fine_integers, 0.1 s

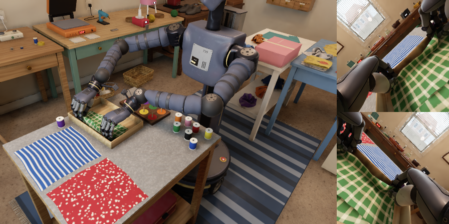R 705 -210 813, 39 7 -92, 87 30 39, 0, tips 16 47 121, 22 61 125, 4 59 125, -13 55 122, -27 58 110. L 686 -36 811, 39 1 -92, -91 13 -39, 0, tips 17 -48 121, 21 -61 126, 4 -53 123, -12 -52 121, -27 -54 109. Base. Camera 1101 669 1525, -61 -53 -59, -69 72 7
70481,-20966,81282,16608,22941,4224,0,1645,4717,12071,2152,6075,12524,415,5942,12487,-1265,5507,12179,-2743,5785,10962,68581,-3552,81134,-18587,21076,-3744,0,1673,-4824,12122,2106,-6077,12617,395,-5305,12324,-1240,-5246,12122,-2731,-5409,10928,0,0,0

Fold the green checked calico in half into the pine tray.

70072,-21080,81010,16635,22965,4204,0,1594,4519,12123,2049,5583,12379,416,5829,12429,-1265,5907,12179,-2743,6085,10962,68165,-3516,80934,-18591,21077,-3731,0,1521,-3822,12323,2102,-5777,12467,395,-5910,12473,-1240,-5959,12180,-2781,-6122,10927,1,0,-2
